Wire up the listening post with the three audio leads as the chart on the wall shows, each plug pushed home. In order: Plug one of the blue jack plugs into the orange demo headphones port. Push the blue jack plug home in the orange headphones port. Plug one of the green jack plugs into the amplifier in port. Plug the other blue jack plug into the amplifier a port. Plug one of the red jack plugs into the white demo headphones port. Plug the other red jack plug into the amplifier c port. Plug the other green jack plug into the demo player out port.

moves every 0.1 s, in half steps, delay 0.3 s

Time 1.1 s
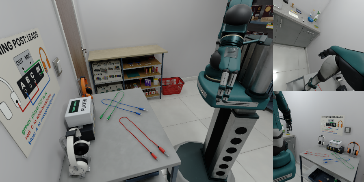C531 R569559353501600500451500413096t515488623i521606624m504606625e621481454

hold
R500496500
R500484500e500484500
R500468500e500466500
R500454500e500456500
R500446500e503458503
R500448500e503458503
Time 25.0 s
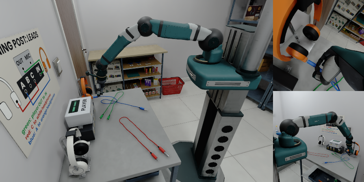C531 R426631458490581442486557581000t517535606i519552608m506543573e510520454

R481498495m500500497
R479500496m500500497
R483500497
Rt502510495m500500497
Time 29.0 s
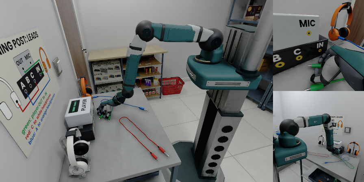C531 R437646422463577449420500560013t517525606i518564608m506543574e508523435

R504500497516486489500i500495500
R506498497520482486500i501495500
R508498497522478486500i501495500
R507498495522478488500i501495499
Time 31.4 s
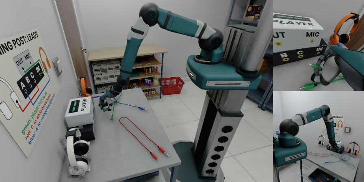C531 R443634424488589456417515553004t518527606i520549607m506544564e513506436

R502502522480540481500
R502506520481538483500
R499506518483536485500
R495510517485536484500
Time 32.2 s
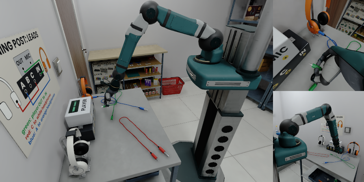C531 R443634431479578441464550579005t518527606i520549607m506545562e514504440

R469524495497506496500t499503498i501494495
R479516498t499502499i501495496
hold
hold
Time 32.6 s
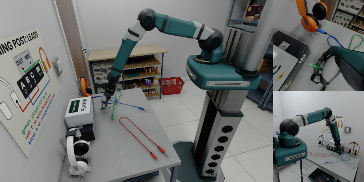C531 R437639431476576440478556580005t518527606i520549607m506545562e511511440

hold
R498500502t500504498i500494496
R494502503
R492502503i500493496
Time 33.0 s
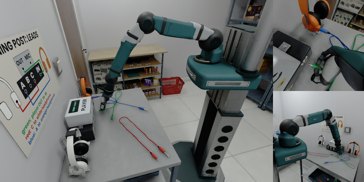C531 R435641431476576440478556580005t517527607i521549607m506545562e510515440

R494502503500502500500i501493495
hold
hold
hold
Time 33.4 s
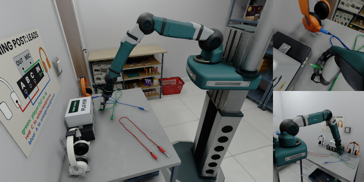C531 R434641431476576440478556580004t517528607i520550608m506545562e510515440

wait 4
R499500496
R499502494500498500500
R495502495
R491500497
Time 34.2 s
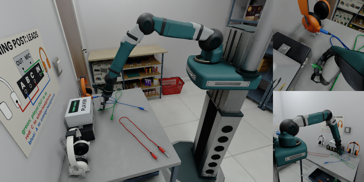C531 R434641431476576440479556580004t518528607i519550608m506545562e510516440

R489500498
R489500498
R491500497
hold
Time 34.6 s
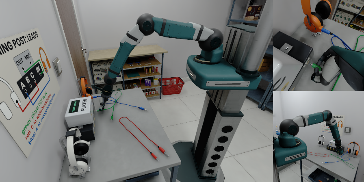C531 R433641430476576440478556580004t518528607i519550608m506545562e509517439

Rt499504497i502491493
Rt499506497i502489492
Rt500508496i503487491
R496494499499502496500t500509495i503486489
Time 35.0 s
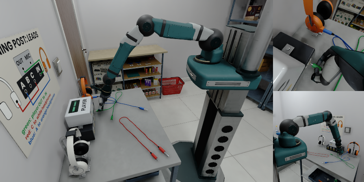C531 R432642430476576440478557580004t517529607i519550608m506545562e509518439

R493492497498504490500t500510494i503484487
R487494496498506488500
R485496497498506490500
R487498498499504494500i504483486
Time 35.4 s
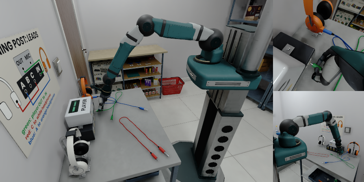C531 R432641430477576439479557580002t517531607i519551609m506545562e509518439

hold
hold
R492500499500500498500
R492498499499502494500
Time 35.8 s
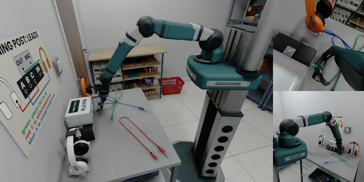C531 R431640429480577439486559580001t516532608i519552609m506545562e509519439

R493496497500502490500
R491496497500502488500
R489496498500504490500
R485498497499504494500
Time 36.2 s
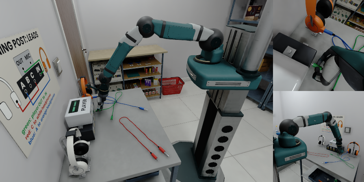C531 R431640429481577439487559580001t516532608i519552609m506545562e509519439

R483498497499506496500
R483498495499506496500
R481498495499504496500t502506494
R481498495
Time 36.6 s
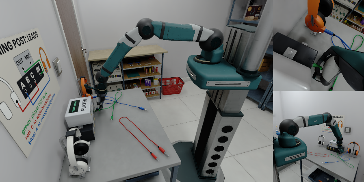C531 R431640429485578440493560580001t516533607i519552609m506545562e508522439

R485498497
hold
hold
R490498500t502503498i502490493
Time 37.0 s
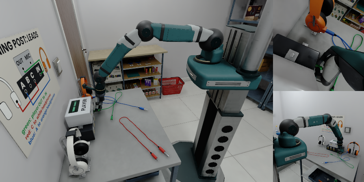C531 R429640428486578440497561579001t515533607i519553609m506545562e508524438

R496498501t501500500i500499500
Rt500497500i500502500
R498496500500502500500t500495500i499504500
R506484511t500489499i498515499m500499503
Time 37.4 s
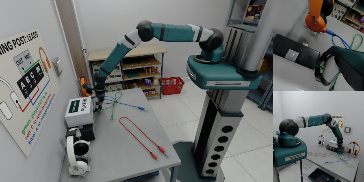C531 R429640428485578440497561579001t515533607i520553609m506545562e508524438

R520470521t500484500i497522498m500499507
R546458530503490504500t501491499m500498507
R566456531506474509500i499509499m500499507
R569464522511454514500m500500505
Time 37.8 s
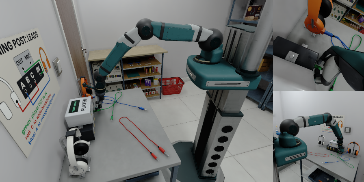C531 R430638430484578440497561580013t514525607i518562609m506544564e508522439

R561474512513442518500t501501500i500499500m500501504
R554482507517438517500
R553486503519438517500
R555490500521436517500m500500501
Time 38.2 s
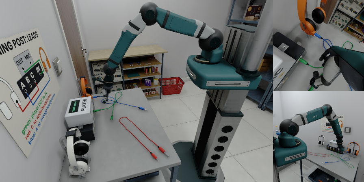C531 R443630435492580441474555579026t515518606i516576608m506543572e513506442

R555492500523438516500
R555494498525440518500
R555496498527440517500
R555498498529440517500
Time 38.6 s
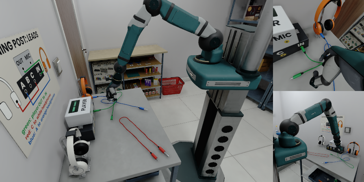C531 R455627437505588453434539565025t516519607i516575608m506544574e518496443

R555500498531442517500
R554500496533442516500
R556500496535442516500
R556498496535444516500
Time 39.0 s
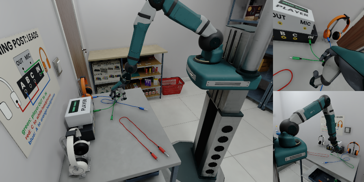C531 R466627438509596475408518536025t516519607i516575608m506543574e521490443

R559500498537446516500
R559504498537448516500
R557506498540448517500
R557510498542448517500
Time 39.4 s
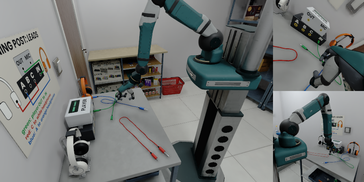C531 R477626438501600503400501498025t516519607i516575608m506543574e523487441

R557518498542450517500
R553534499542454517500
R549546500542456517500
R537548502533466514500
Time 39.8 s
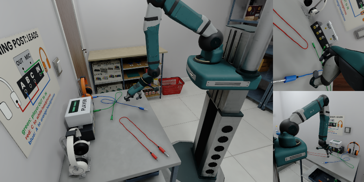C531 R489628439483594528408495460025t516519607i516575608m506543574e522489439

R525540502522478510500
R512524500511488504500
R504510499504496501500
hold
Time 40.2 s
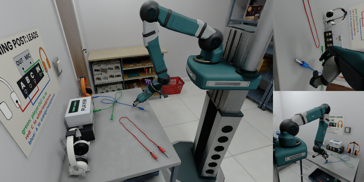C531 R497636440462582544423499436025t516519607i516575608m506543574e514504437

hold
R504512501t501505500i501494500
R508524501498502498500t501511500i501488500
R510528500
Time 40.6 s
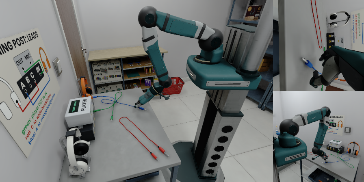C531 R498638440460580545425500434025t516519607i516575608m506543574e512509436

R508526499498502498500i501495500
R506520499t500499500i500499499
R502514500498502498500t500499498i501494497m500500498
R498508502486514488500t500499500i500498500m500501500
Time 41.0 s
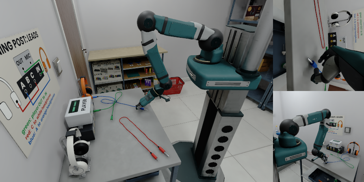C531 R499643440461580545425500434010t517528607i517564608m506543574e510514436

R496504503472530481500t500503500m500500501
R496500503464540478500t500503500i500498500m500500501
R498500502462546478500t501506498i501495498m500500497
R500500502460552481500t501504498i501496498m500500497
